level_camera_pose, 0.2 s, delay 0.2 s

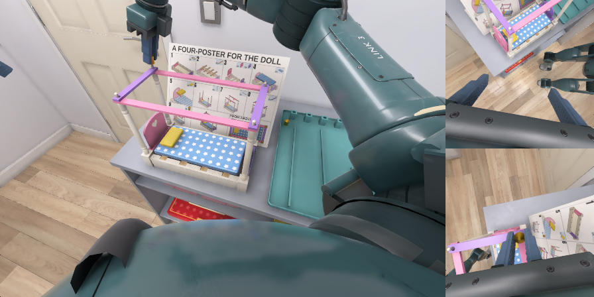R -198 200 502, -34 93 12, 30 -1 96, 17. L -366 141 250, 41 90 17, 39 0 -92, 110. Base. Head -27 49. Camera 494, 0 76 65, 100 0 0
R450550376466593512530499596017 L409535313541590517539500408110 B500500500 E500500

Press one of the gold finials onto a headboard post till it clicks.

R450551375466593512530499596000 E501500
